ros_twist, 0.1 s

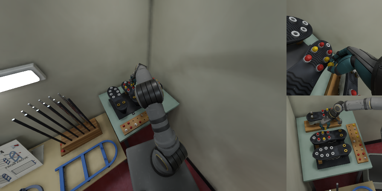R 615 13 960, -1 0 -100, 98 19 -1, 10, tips 13 28 104, 20 51 105, 5 50 105. Base. Camera 14 134 1490, 63 -21 -75, -32 -95 0

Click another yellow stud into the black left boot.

twist: {linear: {x: 0.176, y: 0.152, z: 0.012}, angular: {x: 0.05, y: -0.02, z: -0.15}}
gripper: {position: 0.000}
thumb: {thumb_x: 0.009, thumb_y: 0.011, thumb_z: -0.010}
index: {index_x: 0.000, index_y: 0.000, index_z: 0.000}
middle: {middle_x: 0.000, middle_y: 0.000, middle_z: 0.000}
cmd_vel: {linear: {x: 0.000, y: 0.000}, angular: {z: 0.00}}
